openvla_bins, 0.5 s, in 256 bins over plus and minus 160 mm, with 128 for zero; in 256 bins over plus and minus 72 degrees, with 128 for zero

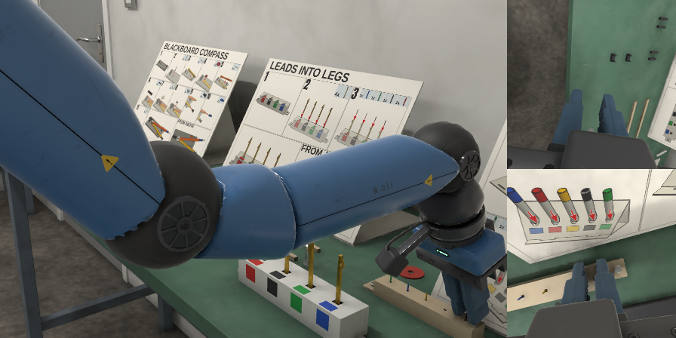R 269 171 708, 31 82 47, 52 27 -81, 13. L -280 -27 935, 32 77 56, 77 -55 32, 22. Base. Camera 416, 0 -95 -30

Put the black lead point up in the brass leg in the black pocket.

128 128 128 128 128 128 0 128 128 128 128 128 128 59 128 128 128
